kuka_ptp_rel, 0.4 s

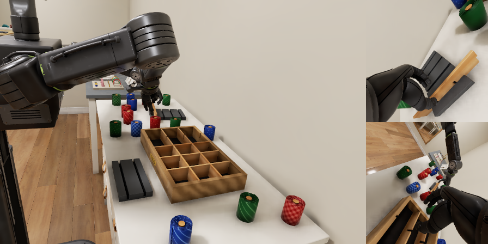R joints 116 28 -116 119 90 -30 -2, 427 37 179, 26 0 -96, -1 100 0, 42, tips 12 12 105, 20 67 105, 5 67 105, -8 34 56, -18 33 50. L joints 85 75 -99 97 58 -45 24, 554 438 81, 4 25 -97, -99 15 0, 32, tips 13 -17 104, 20 -61 105, 5 -61 105, -8 -33 55, -18 -33 50. Torso joints 722. Base. Camera 204 -827 488, 36 86 -36, 93 -36 9

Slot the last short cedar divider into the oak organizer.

R: PTP_REL {A1 0.03, A2 0.02, A3 0.03, A4 0.00, A5 0.08, A6 -0.02, A7 -0.06}
R: GRIP(41.6)
L: PTP_REL {A1 -1.94, A2 -2.14, A3 -3.78, A4 -2.45, A5 -3.83, A6 4.79, A7 4.32}
L: GRIP(23.0)
L: SET_thumb({thumb_x -0.3, thumb_y -3.9, thumb_z 0.2})
L: SET_index({index_x 0.1, index_y 3.6, index_z 0.2})
L: SET_middle({middle_x -0.4, middle_y 4.0, middle_z 0.2})
